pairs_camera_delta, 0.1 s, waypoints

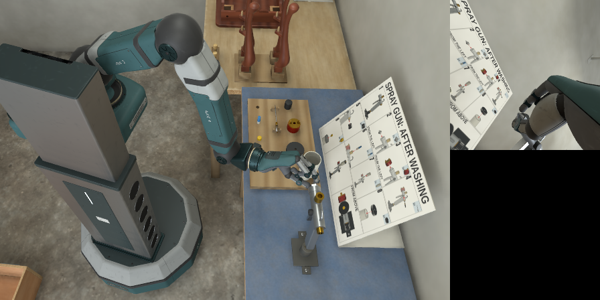R 223 83 961, 72 68 13, 55 -44 -71, 7, tips 16 32 123, 17 63 125, 7 45 63. Base. Camera 1831, 2 -55 -83

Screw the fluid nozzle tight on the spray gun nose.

position x=-21 y=-47 z=+51 rotation rx=+16.6 ry=-2.1 rz=-4.6 grip=+24 thumb thumb_x=-1 thumb_y=-18 thumb_z=+1 index index_x=-1 index_y=+17 index_z=+0 middle middle_x=+0 middle_y=-1 middle_z=+6 | base forward=+0 left=+0 turn_left=+0.0
